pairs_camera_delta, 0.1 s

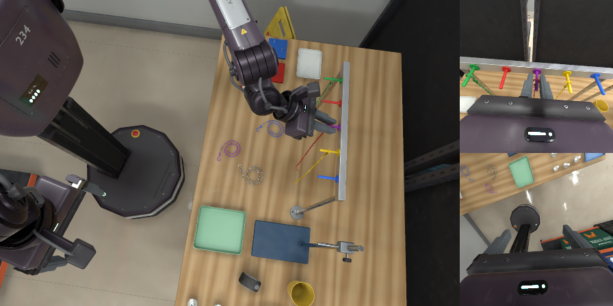R -250 118 492, -1 28 96, -37 89 -26, 110. L 245 -66 734, 85 27 46, -15 95 -27, 13. Base. Camera 1873, 1 -28 -96

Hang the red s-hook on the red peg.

R: position x=+0 y=+0 z=+0 | L: position x=-6 y=-2 z=+0 grip=-13 | base forward=+0 left=+0 turn_left=+0.0
